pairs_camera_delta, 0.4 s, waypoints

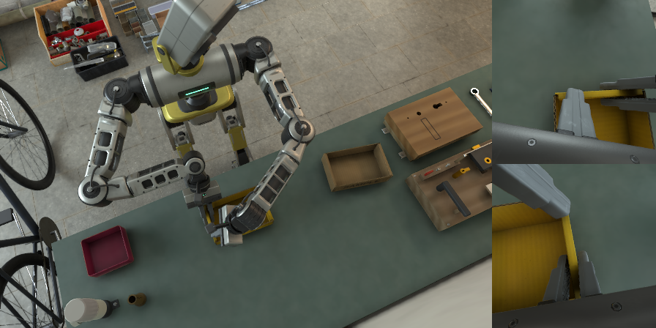R -122 180 1067, 16 88 44, -93 28 -22, 13. L -95 216 1013, -52 39 76, -10 -91 40, 0. Base. Camera 1081, -4 -39 -92

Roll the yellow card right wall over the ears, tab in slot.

R: position x=-3 y=+3 z=+2 rotation rx=+0.1 ry=-0.2 rz=+0.5 grip=+15 | L: position x=+1 y=+5 z=+12 rotation rx=+0.6 ry=+0.7 rz=-0.5 | base forward=+0 left=+0 turn_left=+0.0
